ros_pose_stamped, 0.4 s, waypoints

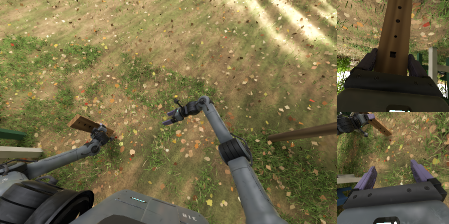R 447 86 369, -31 72 -62, 86 -6 -50, 94. L 254 590 274, 25 71 -66, -94 34 0, 82. Base. Head 15 69. Camera 214 14 1127, 35 9 -93, 26 -97 0
right_pose: {position: {x: 0.4473, y: 0.0859, z: 0.3689}, orientation: {x: -0.722, y: -0.539, z: -0.100, w: 0.422}}
right_gripper: {position: 0.0940}
left_pose: {position: {x: 0.2541, y: 0.5903, z: 0.2745}, orientation: {x: -0.524, y: 0.745, z: 0.238, w: 0.337}}
left_gripper: {position: 0.0817}
base: {forward: 0.0000, left: 0.0000, turn_left: 0.000}
head: {pan: 0.262, tilt: 1.200}

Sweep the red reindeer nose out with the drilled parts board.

right_pose: {position: {x: 0.4475, y: 0.0856, z: 0.3691}, orientation: {x: -0.726, y: -0.535, z: -0.104, w: 0.420}}
left_pose: {position: {x: 0.2491, y: 0.5791, z: 0.2568}, orientation: {x: -0.524, y: 0.745, z: 0.238, w: 0.338}}
left_gripper: {position: 0.0719}
base: {forward: -0.0001, left: 0.0001, turn_left: 0.000}
